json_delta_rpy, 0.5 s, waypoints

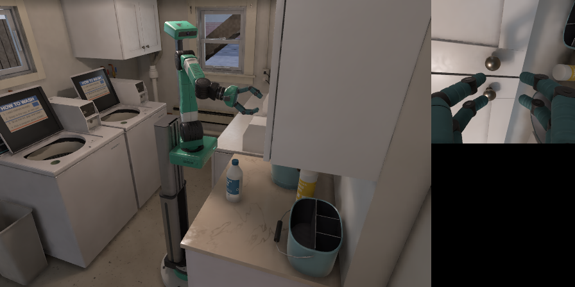R 464 -171 546, 98 6 -18, -17 -17 -97, 45, tips 18 -31 147, 18 31 147, -18 31 147, -18 -31 147. Camera 666 -1264 909, -30 84 -45, 94 34 -1

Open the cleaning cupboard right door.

{"arm": {"position": {"x": 6.6, "y": -29.3, "z": 10.8}, "rotation": {"roll": 9.6, "pitch": -6.9, "yaw": -8.1}, "grip": 0.37, "thumb": {"thumb_x": 0.0, "thumb_y": -0.6, "thumb_z": 0.0}, "index": {"index_x": 0.0, "index_y": 0.3, "index_z": 0.1}, "middle": {"middle_x": 0.0, "middle_y": 0.3, "middle_z": 0.1}, "ring": {"ring_x": 0.0, "ring_y": -0.3, "ring_z": 0.1}}}
